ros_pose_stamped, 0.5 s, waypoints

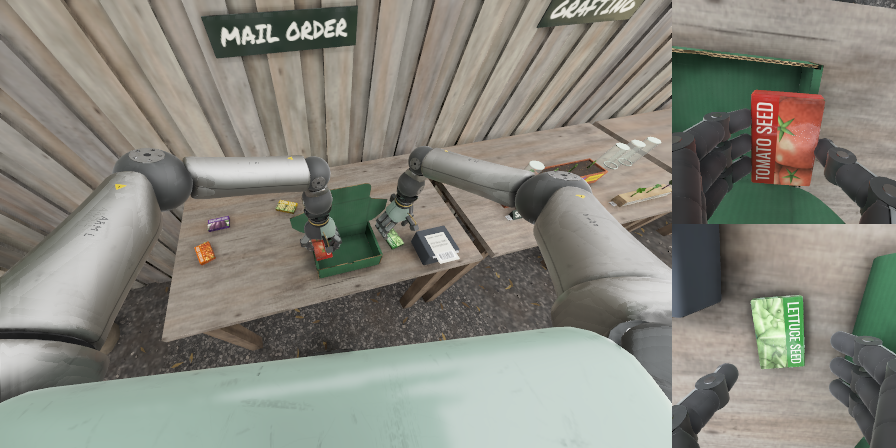R 582 -276 73, 1 1 -100, -33 94 1, 78, tips 0 -49 145, 23 47 146, 0 47 146, -23 47 146. L 505 2 123, 0 1 -100, -18 98 1, 50, tips 0 34 145, 23 -33 146, 0 -33 147, -23 -33 146. Base. Head -6 55. Camera 129 -9 781, 57 -6 -82, -10 -99 0
right_pose: {position: {x: 0.5818, y: -0.2759, z: 0.0734}, orientation: {x: -0.168, y: 0.986, z: 0.005, w: 0.004}}
right_gripper: {position: 0.0777}
right_thumb: {thumb_x: 0.0000, thumb_y: -0.0486, thumb_z: 0.1449}
right_index: {index_x: 0.0230, index_y: 0.0467, index_z: 0.1464}
right_middle: {middle_x: 0.0000, middle_y: 0.0467, middle_z: 0.1464}
right_ring: {ring_x: -0.0230, ring_y: 0.0468, ring_z: 0.1464}
left_pose: {position: {x: 0.5045, y: 0.0019, z: 0.1229}, orientation: {x: -0.089, y: 0.996, z: 0.004, w: 0.001}}
left_gripper: {position: 0.0496}
left_thumb: {thumb_x: 0.0000, thumb_y: 0.0341, thumb_z: 0.1446}
left_index: {index_x: 0.0230, index_y: -0.0333, index_z: 0.1463}
left_middle: {middle_x: 0.0000, middle_y: -0.0331, middle_z: 0.1467}
left_ring: {ring_x: -0.0230, ring_y: -0.0332, ring_z: 0.1464}
base: {forward: 0.0000, left: 0.0000, turn_left: 0.000}
head: {pan: -0.104, tilt: 0.957}

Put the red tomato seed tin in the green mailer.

right_pose: {position: {x: 0.5813, y: -0.2763, z: 0.0735}, orientation: {x: -0.168, y: 0.986, z: 0.005, w: 0.004}}
right_gripper: {position: 0.0779}
right_thumb: {thumb_x: 0.0000, thumb_y: -0.0491, thumb_z: 0.1446}
right_index: {index_x: 0.0230, index_y: 0.0473, index_z: 0.1463}
right_middle: {middle_x: 0.0000, middle_y: 0.0474, middle_z: 0.1463}
right_ring: {ring_x: -0.0230, ring_y: 0.0474, ring_z: 0.1463}
left_pose: {position: {x: 0.5337, y: -0.0812, z: 0.0750}, orientation: {x: -0.071, y: 0.997, z: 0.000, w: 0.005}}
left_gripper: {position: 0.0348}
left_thumb: {thumb_x: 0.0000, thumb_y: 0.0153, thumb_z: 0.1397}
left_index: {index_x: 0.0230, index_y: -0.0227, index_z: 0.1445}
left_middle: {middle_x: 0.0000, middle_y: -0.0216, middle_z: 0.1447}
left_ring: {ring_x: -0.0230, ring_y: -0.0227, ring_z: 0.1445}
base: {forward: 0.0001, left: 0.0000, turn_left: 0.000}
